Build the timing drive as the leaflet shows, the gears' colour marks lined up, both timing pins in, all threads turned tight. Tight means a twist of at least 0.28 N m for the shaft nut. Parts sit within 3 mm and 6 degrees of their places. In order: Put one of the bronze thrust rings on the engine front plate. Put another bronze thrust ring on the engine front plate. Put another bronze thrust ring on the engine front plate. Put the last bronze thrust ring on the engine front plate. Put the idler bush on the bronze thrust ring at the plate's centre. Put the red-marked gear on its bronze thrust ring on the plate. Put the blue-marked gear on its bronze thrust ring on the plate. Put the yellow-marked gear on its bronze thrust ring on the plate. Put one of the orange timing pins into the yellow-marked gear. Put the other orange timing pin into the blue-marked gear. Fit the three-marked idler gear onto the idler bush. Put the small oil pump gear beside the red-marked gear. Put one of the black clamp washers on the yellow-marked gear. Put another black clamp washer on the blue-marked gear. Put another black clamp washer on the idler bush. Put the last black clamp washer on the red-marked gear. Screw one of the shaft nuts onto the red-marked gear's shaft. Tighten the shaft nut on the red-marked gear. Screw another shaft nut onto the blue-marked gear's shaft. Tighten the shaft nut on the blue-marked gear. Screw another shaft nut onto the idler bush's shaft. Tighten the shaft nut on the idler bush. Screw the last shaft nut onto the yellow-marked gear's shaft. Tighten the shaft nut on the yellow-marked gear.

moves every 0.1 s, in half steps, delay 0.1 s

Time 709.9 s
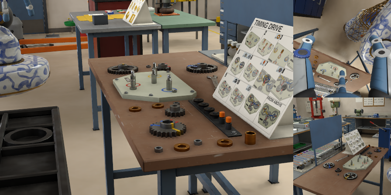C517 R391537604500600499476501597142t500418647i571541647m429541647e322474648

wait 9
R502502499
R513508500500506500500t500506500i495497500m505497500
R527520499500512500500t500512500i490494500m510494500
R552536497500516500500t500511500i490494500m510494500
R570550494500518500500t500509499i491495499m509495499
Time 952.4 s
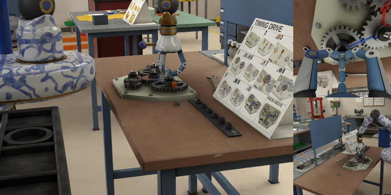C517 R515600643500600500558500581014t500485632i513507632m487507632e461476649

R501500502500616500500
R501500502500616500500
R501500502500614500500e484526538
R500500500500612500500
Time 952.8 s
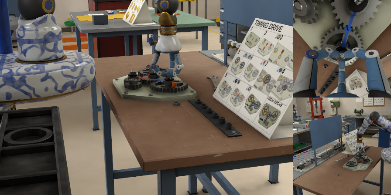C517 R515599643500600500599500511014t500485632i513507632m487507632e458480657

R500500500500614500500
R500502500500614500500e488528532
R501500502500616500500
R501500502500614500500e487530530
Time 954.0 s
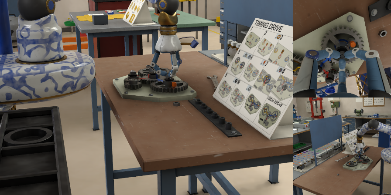C517 R515599643500600500429500430014t500486632i513508632m487508632e451497673

R500502500500508500500t500498500i501500500
R500502500500470500500t500497500i502501500m498501500e502498499
R500502500500430500500t500497500i502501500m497502500
R500502500500400500500t500495500i504502500m496503500
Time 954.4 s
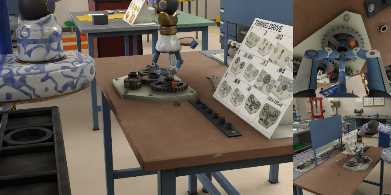C517 R515600643500600500431500428018t500484632i514509633m485508632e451498674

R499500498500388500500t500496501i504502500e507476483
R500498500500386500500t500497501i504502500
R500498500499384498500i502500500
R500498500500384500500e509472478
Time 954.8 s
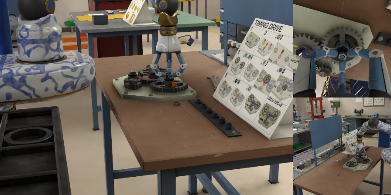C517 R515600643500600500504500400027t500479633i519511633m482511632e452493670

R499500498500386500500i499499500
R500500500500386500500i499500500
R499500498500384500500e510474473
R499498498500384500500
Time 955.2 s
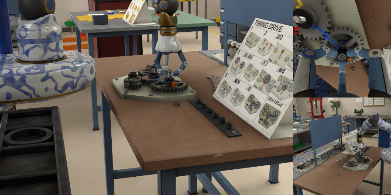C517 R515600643500600500577500436027t500479633i519511633m482511632e455487665

R500498500498384501500
R500498500500384500500e513476470
R502500499500386500500
R502500499500388500500
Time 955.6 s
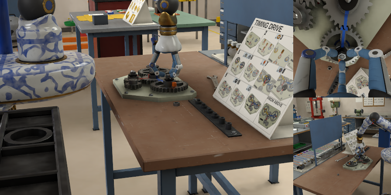C517 R515600643500600500599500515027t500479633i518511633m482511632e457482659

R500500500500386500500
R497498499500384500500e511480466
R499498498500384500500
R500500500500386500500
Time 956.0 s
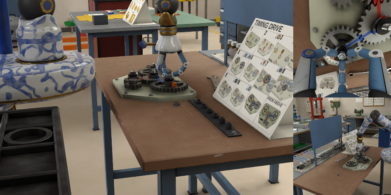C517 R515600643500600500555500584027t500479633i518511633m482511632e460477651

R500500500500386500500
R499500498500386500500e512488468
R500498500500386500500
R500500500500386500500
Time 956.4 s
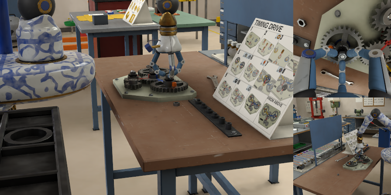C517 R515600643500600500474500597027t500479633i518511633m482511632e463474643

R500500500500386500500
R500500500500390500500t500503500i498498500m502499500
R500500500500414500500t500505500i496497500m504498500
R500500500500444500500
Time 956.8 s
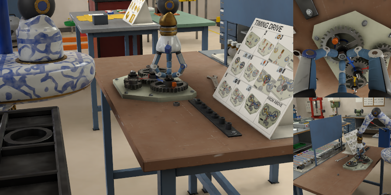C517 R515600643500600500413500549024t500480633i518510633m483510632e466472635

R499498498499474498500t500504500i496498500m504497500
R499498498499492498500t500504500i496498500m504497500
Rt500504500i495498500m499500500
Rt500500499i498499499m502499499
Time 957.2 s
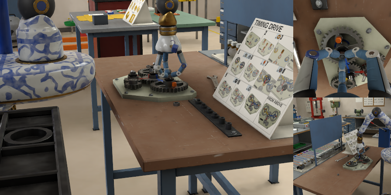C517 R515600643501600500405501532016t500485633i514508633m486508633e467472633

R500500500501504502500t500502497i495497496m505497496
R501500502501518502500t500503496i494496494m508496495e496504512
R501500502500540500500i495497496m507496496
R500500500499572498500t500502499i497498498m504498498
